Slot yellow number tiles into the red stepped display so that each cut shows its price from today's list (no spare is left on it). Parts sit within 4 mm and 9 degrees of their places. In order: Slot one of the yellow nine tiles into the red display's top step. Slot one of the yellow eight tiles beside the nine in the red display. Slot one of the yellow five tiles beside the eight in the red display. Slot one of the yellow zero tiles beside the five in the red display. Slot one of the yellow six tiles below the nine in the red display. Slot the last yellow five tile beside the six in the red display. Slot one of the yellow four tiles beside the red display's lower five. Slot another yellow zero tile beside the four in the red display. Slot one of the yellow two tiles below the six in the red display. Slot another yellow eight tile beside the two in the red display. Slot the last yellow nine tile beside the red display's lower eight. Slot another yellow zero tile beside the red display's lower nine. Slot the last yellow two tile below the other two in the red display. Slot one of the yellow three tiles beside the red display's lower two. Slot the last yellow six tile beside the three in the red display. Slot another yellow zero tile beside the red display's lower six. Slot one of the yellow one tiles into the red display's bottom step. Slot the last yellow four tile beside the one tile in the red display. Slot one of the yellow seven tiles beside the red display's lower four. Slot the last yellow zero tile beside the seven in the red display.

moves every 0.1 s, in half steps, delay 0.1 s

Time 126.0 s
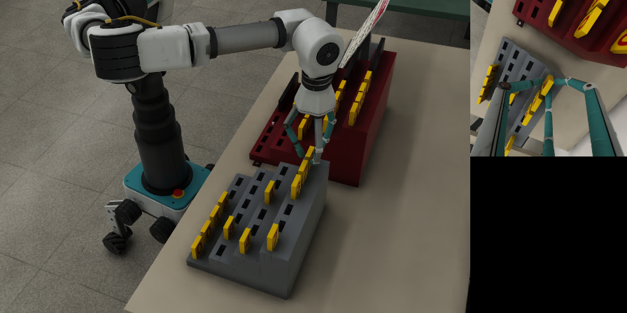C544 R534703456500600500592500461022t500480701i514508700m485508700e442623448

Rt500507499
Rt500507499
Rt500507499i499499500
Rt500508498
Rt500510497i498496499m500497499
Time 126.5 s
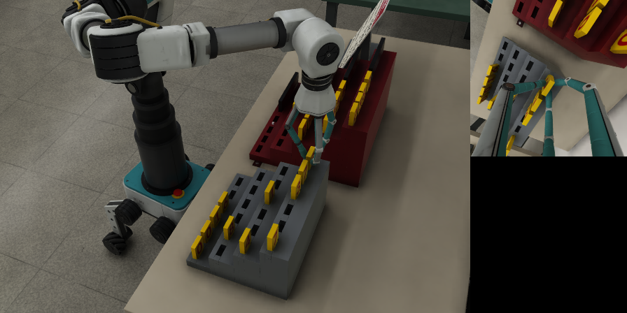C544 R534703456500600500592500461017t500488701i514509700m487509700e442623448

Ri498494499m500495499
Rt500509497i498492498m501493499
R498492502i498491498m501492499
R498480502
R499460504e503482507
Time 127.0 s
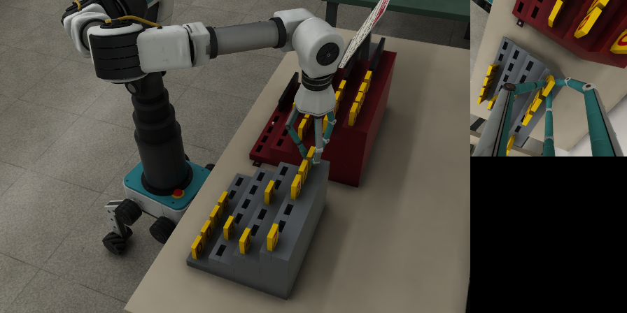C544 R533703456500600500592500461016t500489700i513509700m486509700e442623448

R498438511
R498424531
R495420562
R491434595
R488456620e511462524
